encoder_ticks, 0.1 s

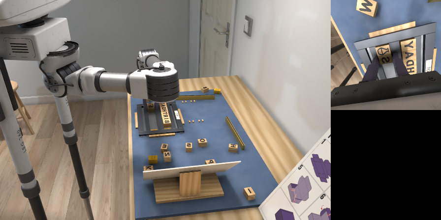R joints 18 96 -95 134 -90 82 9, 468 259 40, 0 0 -100, 96 29 0, 37. Torso joints 658. Base. Camera 744 -839 677, -16 85 -50, 98 18 -3
2255,3136,966,3577,1027,2985,2155,37,658,0,0,2048

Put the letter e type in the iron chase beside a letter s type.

2256,3136,979,3578,1036,2995,2154,44,656,0,0,2048
